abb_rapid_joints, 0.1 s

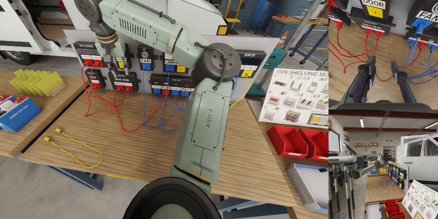R joints 19 115 -71 91 100 -99 63, 701 277 263, 29 8 -95, 24 -97 -1, 36. Torso joints 600. Base. Head 8 46. Camera 236 12 530, 69 10 -72, 15 -99 0
MoveAbsJ [18.8,114.6,-70.9,91.1,100.1,-99.1,63.2], vmax, fine, tool0;
g_MoveTo 36.0;
Set_torso [599.6];
Set_base [0.0,0.0,0.0];
Set_head [8.4,46.0];

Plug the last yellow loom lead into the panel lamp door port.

MoveAbsJ [13.4,113.8,-72.4,92.5,100.5,-97.1,61.1], vmax, fine, tool0;
Set_base [-0.1,-0.1,0.0];
